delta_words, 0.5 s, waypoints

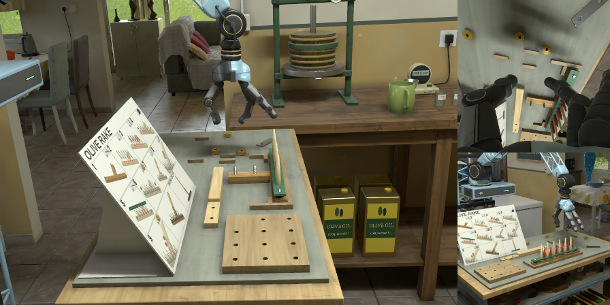R -12 409 1437, -4 100 0, 100 4 8, 52, tips 0 -44 176, 30 124 157, 0 31 178, -30 125 157. Base. Camera 565, -2 34 94, 100 5 0

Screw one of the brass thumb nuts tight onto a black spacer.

R left 38 down 15 away 48 tipaway 1 ccw 3 tipright 2 close 13t500510500i500501500m500499500r500500500
